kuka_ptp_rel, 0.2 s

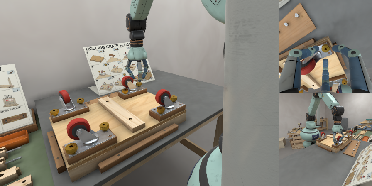R joints 14 36 86 3 50 130, 536 -142 124, 1 0 -100, -83 -56 -1, 42, tips 0 -29 146, 26 15 147, -25 15 146. Torso joints 277. Base. Camera -81 286 352, 76 -53 -39, -59 -81 -5

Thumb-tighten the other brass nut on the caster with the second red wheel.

PTP_REL {A1 0.13, A2 -3.16, A3 -1.43, A4 -0.13, A5 4.60, A6 0.10}
GRIP(42.0)
